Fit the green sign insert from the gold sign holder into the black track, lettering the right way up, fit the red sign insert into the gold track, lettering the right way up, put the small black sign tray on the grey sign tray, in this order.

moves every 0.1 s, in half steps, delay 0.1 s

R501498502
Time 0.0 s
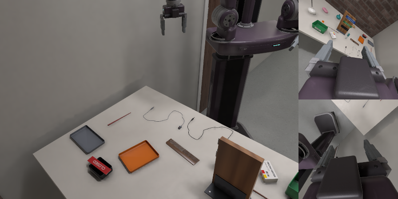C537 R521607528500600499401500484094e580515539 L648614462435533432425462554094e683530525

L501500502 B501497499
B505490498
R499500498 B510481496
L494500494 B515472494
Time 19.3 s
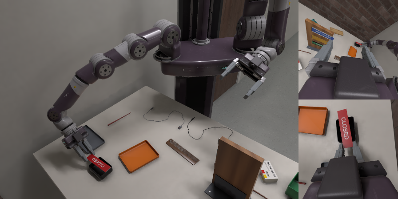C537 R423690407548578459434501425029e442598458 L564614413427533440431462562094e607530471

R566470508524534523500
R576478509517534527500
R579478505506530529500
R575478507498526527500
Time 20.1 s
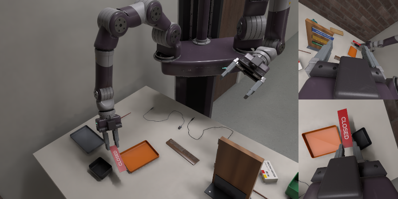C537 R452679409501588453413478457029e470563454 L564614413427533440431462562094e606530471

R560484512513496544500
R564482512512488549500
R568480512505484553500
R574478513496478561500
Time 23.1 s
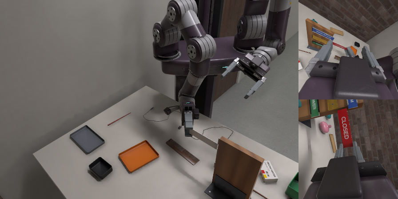C537 R527657404492500400501400500029e541592448 L564614413427533440431462562094e607529470

R499498494515500512500
R499498487531502523500
R498496485537504526500
R500496488536502524500
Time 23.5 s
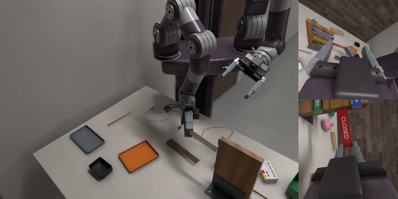C537 R527657402490513401512402485029e540581446 L564614413427533440431462562094e607529470

R499498494524502516500
hold
hold
hold
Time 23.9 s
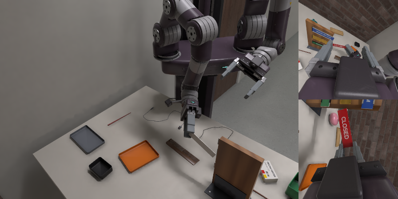C537 R526657401487526404520406471029e540575446 L564614413427533440431462562094e607529470

R501498502
R503496501
R505496497
R507498496
R507500496
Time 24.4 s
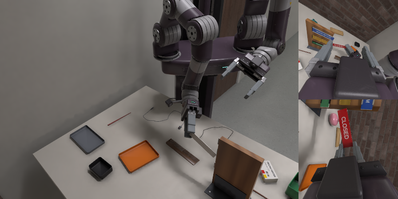C537 R527657400487526404520406472029e541574446 L564614413427533440431462562094e607529470

R507498496
R499498503
hold
hold
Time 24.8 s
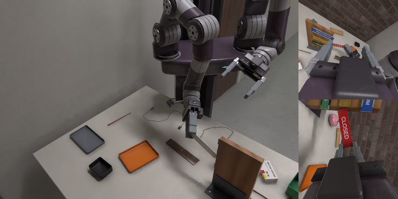C537 R528657400487526404520406471029e541574447 L564614413427533440431462562094e607529470

hold
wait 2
R498498504
R497498507
R505498511
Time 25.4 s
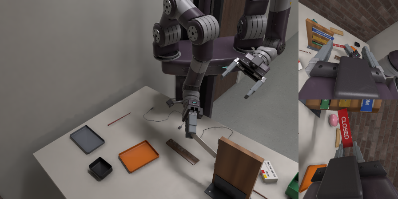C537 R528657400487526404520406472029e541574447 L564614413427533440431462562094e607529470

R514498515498500501500
R515498509
R509498499
R501500494500504500500
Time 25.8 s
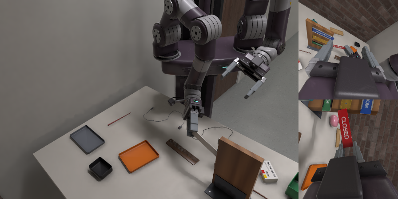C537 R530657402487526404521406472029e544575448 L564614413427533440431462562094e607529470

R495500496499510498500
R496498500492508491500
R497500502482502486500
R496508500472498489500
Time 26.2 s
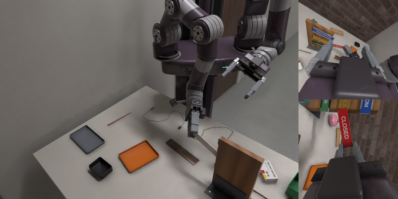C537 R530657401484522404515404475029e545578449 L564614413427533440431462562094e607529470

R494518499467494492500
R497526499467494485500
R502530499472496477500
R506524499484496482500
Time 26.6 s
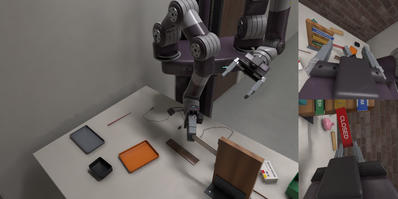C537 R529661400488503401509400496030e544593447 L564614413427533440431462562094e607529471

R510514496495496489500
hold
hold
hold
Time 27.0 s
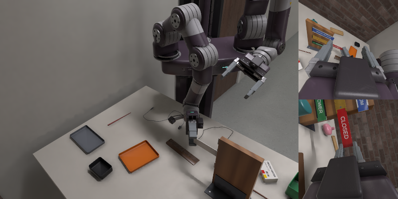C537 R530665399490497401500400503029e543600447 L564614413427533440431462562094e607529470

R500500500
R503500498500498500500
R507498493
R513498490503498501500
R516498488
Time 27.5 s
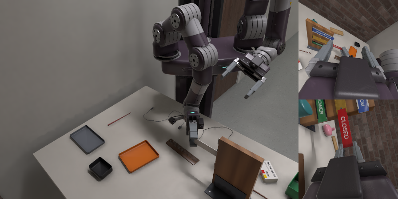C537 R531665398490497401500400503029e543600447 L564614413427533440431462562094e607529470

R522498479
R530498472
R535498469
R535498469
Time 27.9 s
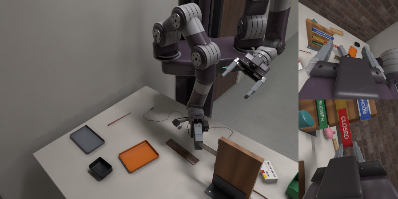C537 R537665393491498400500400502029e546598446 L564614413427533440431462562094e607529470

R532498468
R531498471
R526496477
R515498486
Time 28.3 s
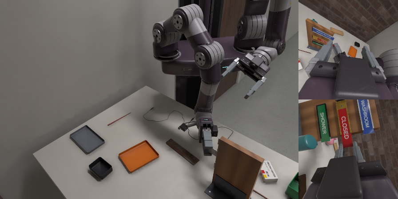C537 R544665386491498400500400502029e549598446 L564614413427533440431462562094e607529470

R507498493
hold
hold
hold
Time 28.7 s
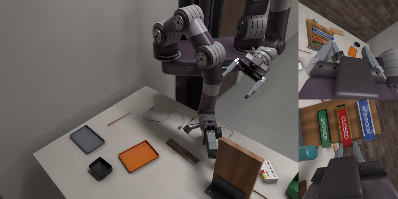C537 R546665384491498400500400502029e549598445 L564614413427533440431462562094e607529470

R499498503500498500511
hold
R498498504500500500500
hold
R487498513
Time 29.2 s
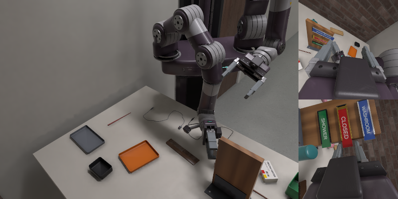C537 R546665384491498400500400502040e549598445 L564614413427533440431462562094e607529470

R468498532
R466498536500500500469
R480498522
hold
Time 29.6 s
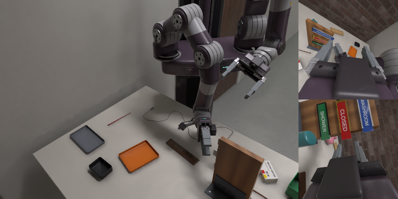C537 R540665390492499400500400501011e547598446 L564614413427533440431462562094e607529470

hold
R503498498
R509498492
R513498487
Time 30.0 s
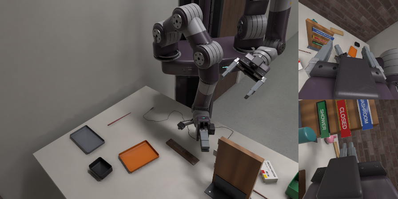C537 R541665389491498400500400502008e547598446 L564614413427533440431462562094e607529470

R515498486
R514498489
R509500492
R507498496
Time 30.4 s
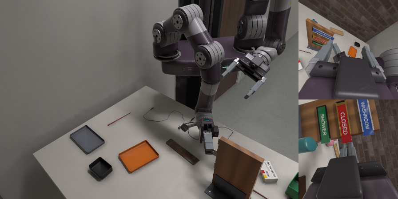C537 R544665386491498400500400502008e548598446 L564614413427533440431462562094e607529470

R505498497
R505498497
hold
hold
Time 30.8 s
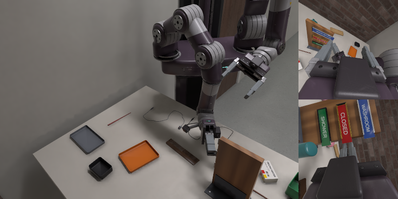C537 R545665385491498400500400502008e549598445 L564614413427533440431462562094e607529470

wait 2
R500498500
R502498499
R503498498
R505498497
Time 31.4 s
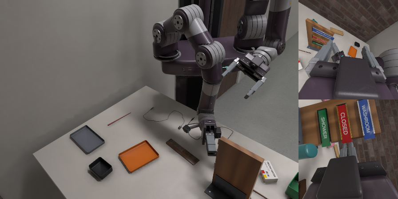C537 R545665384491498400500400502008e549598445 L564614413427533440431462562094e607529470

R499498503
hold
hold
hold
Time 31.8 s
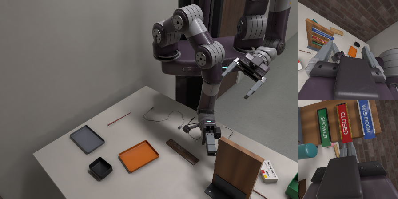C537 R545665384491499400500400501008e549598445 L564614413427533440431462562094e607529470

hold
hold
R486498516
R469498529501500497500
R442506536511506491500
